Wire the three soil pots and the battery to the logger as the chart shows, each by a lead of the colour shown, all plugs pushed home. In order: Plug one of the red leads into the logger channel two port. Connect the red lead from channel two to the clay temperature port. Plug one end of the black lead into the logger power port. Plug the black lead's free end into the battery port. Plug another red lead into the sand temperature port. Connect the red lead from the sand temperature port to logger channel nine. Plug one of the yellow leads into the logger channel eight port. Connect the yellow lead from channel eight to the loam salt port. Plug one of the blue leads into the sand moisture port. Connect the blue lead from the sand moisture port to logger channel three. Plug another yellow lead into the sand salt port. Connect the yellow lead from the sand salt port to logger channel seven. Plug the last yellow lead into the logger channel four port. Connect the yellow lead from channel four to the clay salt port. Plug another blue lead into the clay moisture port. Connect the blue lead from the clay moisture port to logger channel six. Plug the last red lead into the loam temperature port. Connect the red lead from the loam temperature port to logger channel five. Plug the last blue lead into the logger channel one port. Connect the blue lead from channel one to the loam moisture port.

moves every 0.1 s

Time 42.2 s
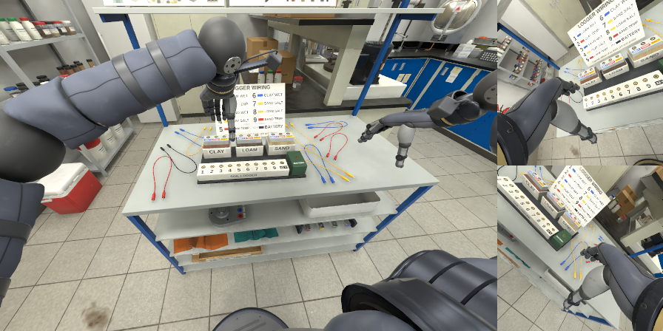C542 R592570345500600500466500594096t515488623i521606624m504606625r487607622l472604602e630576273 L485559356500600500534500406096t515512623i521394624m504394625r487393622l472396602e425531293 E481543

Lt500499500i500501500m500501500r500501500
L493500496500502499500t500491501i500509501m500509500r500509500l500507504
L482499491500504497500t500489501i500513501m500512500r500512500l500509505
L469499485500506496500t500485501i500514501m500512500r500512500l501509504
R498499499 L459500480500508494500t500487500i500512500m500512500r500512500l501510504
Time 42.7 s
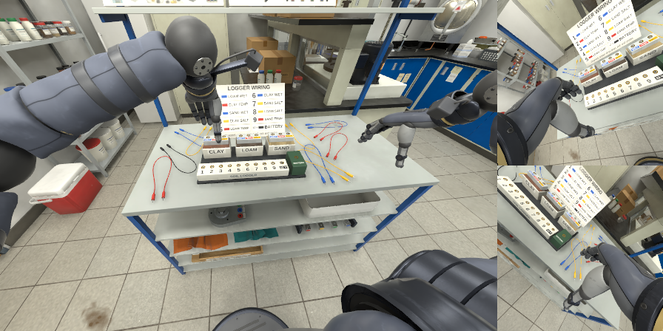C542 R592570345500600500466500594096t515488623i521606624m504606625r487607622l472604602e630576273 L475558351505600500527499404075t515498625i521409626m504407625r488406622l472405607e415533290 E481543

L455500478501510493500t500488500i500511500m500512500r500512500l500508503
L455500477501511492500t500487500i500511500m500512500r500512500l500513502e446517469
L457501478500512492500t500488500i500512500m500512500r500512500l500512500
L459503479500513491500t500490500i500512500m500512500r500512500l500510499
L459504480500514491500t500491500i500511500m500512500r500512500l500509499
